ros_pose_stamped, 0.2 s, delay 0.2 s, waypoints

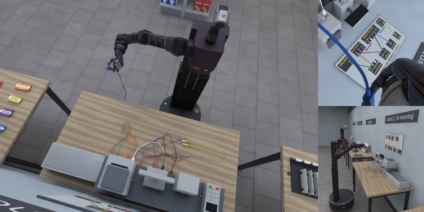R 339 -516 1339, 82 -56 -10, 56 83 0, 5, tips 15 25 92, 15 48 93, 6 39 52, -9 37 46, -19 36 42. Base. Camera 906 -161 2210, -43 -4 -90, -22 97 6
pose: {position: {x: 0.3394, y: -0.5156, z: 1.3395}, orientation: {x: 0.217, y: 0.710, z: -0.197, w: 0.640}}
gripper: {position: 0.0055}
thumb: {thumb_x: 0.0153, thumb_y: 0.0252, thumb_z: 0.0918}
index: {index_x: 0.0151, index_y: 0.0479, index_z: 0.0926}
middle: {middle_x: 0.0055, middle_y: 0.0386, middle_z: 0.0518}
ring: {ring_x: -0.0089, ring_y: 0.0370, ring_z: 0.0462}
little: {little_x: -0.0187, little_y: 0.0357, little_z: 0.0416}
base: {forward: 0.0000, left: 0.0000, turn_left: 0.000}

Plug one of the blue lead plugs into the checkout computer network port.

pose: {position: {x: 0.3410, y: -0.5149, z: 1.3398}, orientation: {x: 0.221, y: 0.711, z: -0.197, w: 0.639}}
gripper: {position: 0.0000}
thumb: {thumb_x: 0.0162, thumb_y: 0.0380, thumb_z: 0.0839}
index: {index_x: 0.0185, index_y: 0.0350, index_z: 0.0846}
middle: {middle_x: 0.0055, middle_y: 0.0376, middle_z: 0.0526}
ring: {ring_x: -0.0087, ring_y: 0.0368, ring_z: 0.0465}
little: {little_x: -0.0180, little_y: 0.0347, little_z: 0.0424}
base: {forward: 0.0003, left: 0.0002, turn_left: 0.000}
